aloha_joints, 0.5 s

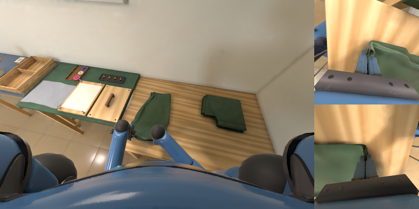R joints -46 -9 115 -4 -103 -38, 306 -5 842, 9 -1 -100, -99 13 -9, 6. L joints -7 -18 123 0 -100 -91, 337 185 842, 9 -1 -100, 99 -13 9, 7. Torso joints 711. Base. Head 0 57. Camera 100 0 1623, 54 0 -84, 0 -100 0
[-0.125, -0.316, 2.148, -0.005, -1.744, -1.581, 0.08, -0.800, -0.153, 2.008, -0.070, -1.800, -0.660, 0.07, 0.711, 0.000, 0.000, 0.000, 0.002, 1.001]

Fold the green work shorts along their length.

[-0.126, -0.286, 2.220, -0.006, -1.803, -1.580, 0.04, -0.785, -0.126, 2.079, -0.108, -1.871, -0.687, 0.06, 0.711, 0.000, 0.000, 0.000, 0.003, 1.001]
